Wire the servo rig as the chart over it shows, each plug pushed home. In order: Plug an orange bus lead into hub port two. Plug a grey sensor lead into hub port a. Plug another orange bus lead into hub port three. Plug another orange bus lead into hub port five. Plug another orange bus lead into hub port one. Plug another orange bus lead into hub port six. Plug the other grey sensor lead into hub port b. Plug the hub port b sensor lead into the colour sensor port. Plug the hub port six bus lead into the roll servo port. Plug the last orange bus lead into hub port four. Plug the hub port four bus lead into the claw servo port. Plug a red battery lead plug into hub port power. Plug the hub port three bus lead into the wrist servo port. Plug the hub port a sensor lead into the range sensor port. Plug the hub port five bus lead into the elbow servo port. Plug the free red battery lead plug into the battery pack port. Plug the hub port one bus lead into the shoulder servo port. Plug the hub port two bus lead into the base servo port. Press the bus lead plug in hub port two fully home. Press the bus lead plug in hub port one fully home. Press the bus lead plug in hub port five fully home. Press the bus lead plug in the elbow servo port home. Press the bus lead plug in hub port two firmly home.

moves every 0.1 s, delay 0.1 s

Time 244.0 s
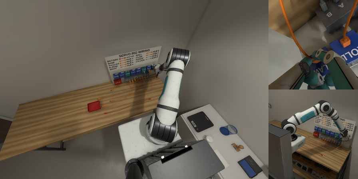C556 R567697458479576562476434572038t500528600i509495648m516522608r485520607l491495648e560577350

R500500498i491498497l506497498
Ri491503495l508502496
Ri505498501l497500500
Rl494497501
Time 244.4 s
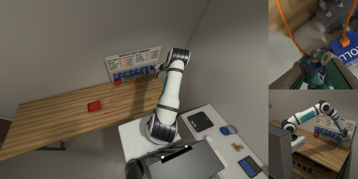C556 R567697458479575562476434571038t500528600i508494648m516522608r485520607l490494648e560577350

Ri505495501l495495500
Ri506497501l495497500
Ri507500501l496501499
Ri507502500l498503499
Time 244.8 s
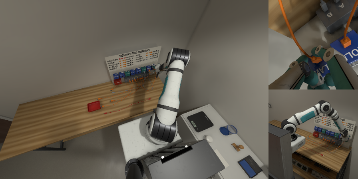C556 R567698458479576562476434572038t500528600i514490649m516522608r485520607l485490648e560577350

Ri505503500l499503499
Ri502502499l499502499
Ri499502498
hold
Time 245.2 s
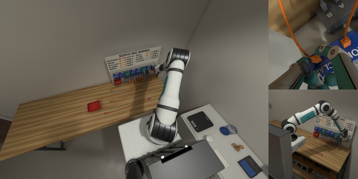C556 R567698458479576562476434572038t500528600i519493649m516522608r485520607l483494647e560577350

Ri499501498
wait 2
R501496496
R502492492
R502488484500502500500
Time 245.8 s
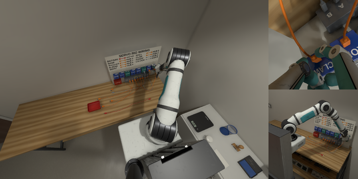C556 R567697457479576562476434572038t500528600i517494647m516522608r485520607l483494647e560577350

R502485476500505500500
R499487470501509500500
R496490467501512500500
R493494469500513500500
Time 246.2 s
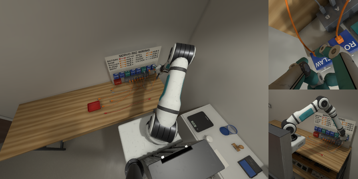C556 R568692447485575565483434573038t500528600i517494647m516522608r485520607l483494647e559568345

R493497474499513500500
R493501478499512500500
R493501480500512500500
R493501480500512500500
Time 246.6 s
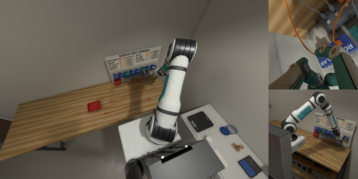C556 R565691436497575566496434575038t500528600i518494647m516522608r485520607l483494647e554560340

R493501479500512500500
R493503479500512500500
R493503479500513500500
R493504479500514500500
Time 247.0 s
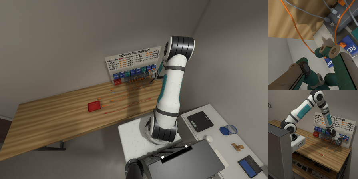C556 R563692428508575565510434575038t500528600i518494647m516522608r485520607l483494647e549556338

R493504478500514500500
R491506474500516500500
R489508469500519500500
R488511465500522500500
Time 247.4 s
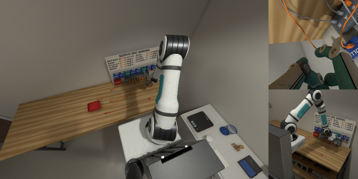C556 R559695418522575562526434571038t500528600i518494647m516522608r485520607l483494647e543555338

R486516460500526500500
R484521455499529500500
R483525452499530499500
R484527452500530499500
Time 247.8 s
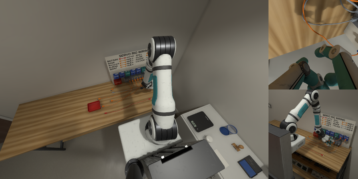C556 R553702400544576549551435556038t500528600i518494647m516522608r485520607l483494647e531557340

R485529455500529500500
R486530460500526500500
R489528469500521500500
R493525478500515500500
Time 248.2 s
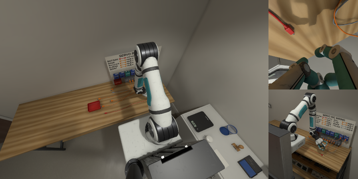C556 R548715381560575528568434532038t500528600i518494647m516522608r485520607l483494647e517566345

R497518488500508501500
R500511495500503501500
R501505498
hold
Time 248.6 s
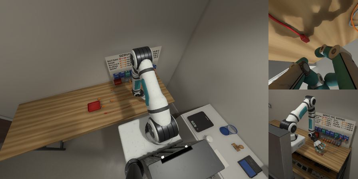C556 R546722377562575522571434524038t500528600i518494647m516522608r485520607l483494647e512574348

hold
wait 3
R502499500
hold
R502500500
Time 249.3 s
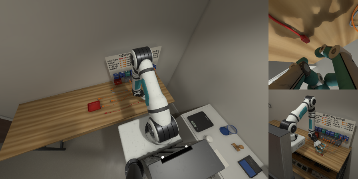C556 R546722377562575522571434524038t500528600i518494647m516522608r485520607l483494647e512574349

hold
hold
R501502500500501500500
R501506499
R501511499500502500500
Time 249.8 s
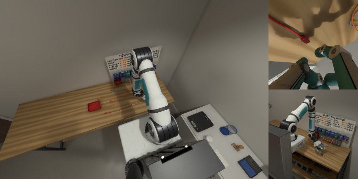C556 R546722377562575522571434524038t500528600i518494647m516522608r485520607l483494647e513575349

R500514500500502500500
R500516500
R501516500500501500500
R501514499
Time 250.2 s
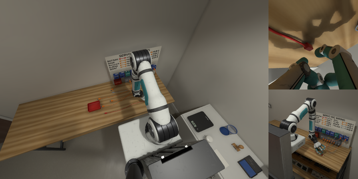C556 R546728377563575520572434523038t500528600i518494647m516522608r485520607l483494647e512580352

R501510499
R501507499
R501504499
Rl500501500
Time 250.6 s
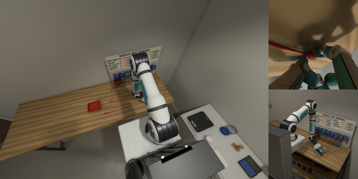C556 R546733377563575519572434522038t500528600i518494647m516522608r485520607l483494647e511585354

hold
R501500500i499498501l499499501
Ri499497501l498498501
Ri493500500l506500500
Ri489502495l510502496
Ri490501495
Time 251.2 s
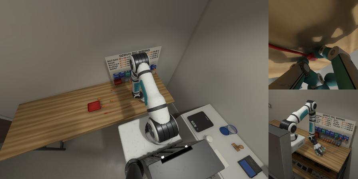C556 R546734377563575519572434522038t500528600i514496647m516522608r485520607l485496647e511585354

Ri492501496
Ri494500497l506500497
hold
hold
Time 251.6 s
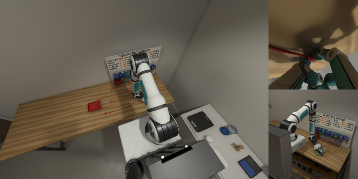C556 R546734377563575519572434522038t500528600i511496645m516522608r485520607l487496645e511586354

hold
hold
Ri494501497
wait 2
R501496499
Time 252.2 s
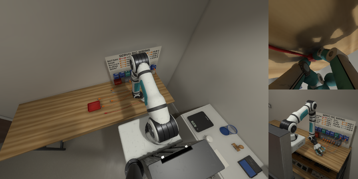C556 R546734377563575519572434522038t500528600i511496645m516522608r485520607l487496645e511586354

R501491499
R499483500500499500500
R497477501500497500500
R491474506500492500500
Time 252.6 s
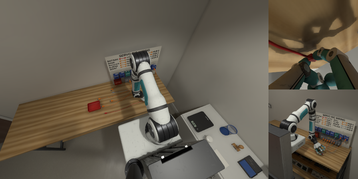C556 R546729377563575520572434523038t500528600i511496645m516522608r485520607l487496645e511582352

R483476511500486500500
R473483517500479500500
R467490522500474500500
R462495525500470500500
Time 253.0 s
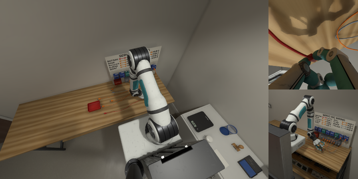C555 R536721384556575535564434540038t500528600i511496645m516522608r485520607l487496645e509573347

R460498527500468500500
R460499527500467500500
R460499527500466501500
R461498528500466501500
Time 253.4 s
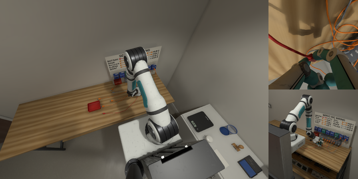C556 R519720396535575556538434565038t500528600i511496645m516522608r485520607l487496645e505572345

R461498529500467501500
R461498529500467501500
R461499528500467501500
R464501529500469501500
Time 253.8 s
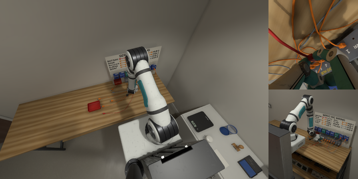C556 R500719409505575565504434575038t500528600i511496645m516522608r485520607l487496645e507573345

R468505529500473501500
R475509527500480501500
R482513524500487501500
R489514520500493501500
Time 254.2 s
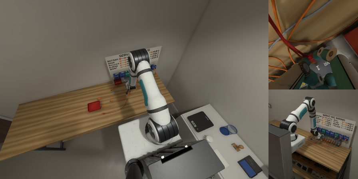C556 R486722421482576563478435572038t500528600i511496645m516522608r485520607l487496645e509577349

R494514515
R498509510
R500504505
R501501502
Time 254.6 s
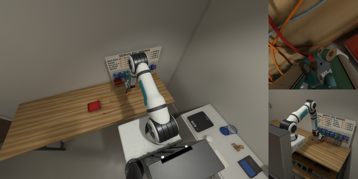C556 R484727426479576562475435572038t500528600i511496645m516522608r485520607l487496645e509585353

hold
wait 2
R501498500
R500496500
R500494501500499500500
